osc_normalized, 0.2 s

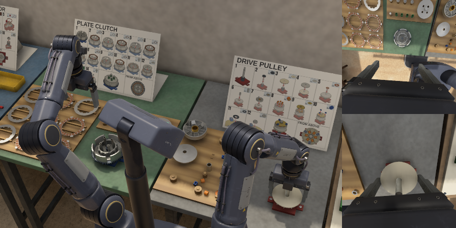R 389 -328 59, -1 0 -100, 0 -100 0, 103. L 323 391 357, 0 0 -100, 0 -100 0, 110. Base. Camera -654 -397 1432, 65 30 -70, 37 -93 -6

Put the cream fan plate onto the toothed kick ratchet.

[0.000, 0.000, 0.000, 0.000, 0.000, 0.000, -1.00, 0.000, 0.000, 0.000, 0.000, 0.000, 0.000, -1.00, 0.000, 0.000, 0.000]
